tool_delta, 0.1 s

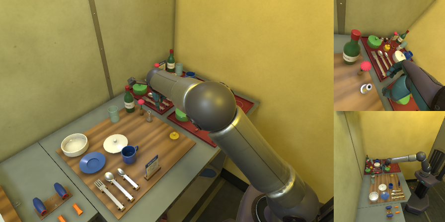R -31 613 736, 0 100 0, 13 0 99, 36, tips 15 21 124, 23 72 125, 7 73 125, -10 40 66, -21 39 59. Base. Camera 707, 0 67 74, 100 -1 0

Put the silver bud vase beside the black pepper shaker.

R531476502500500521499t500500500i500500500m500501500r500500500l500500499
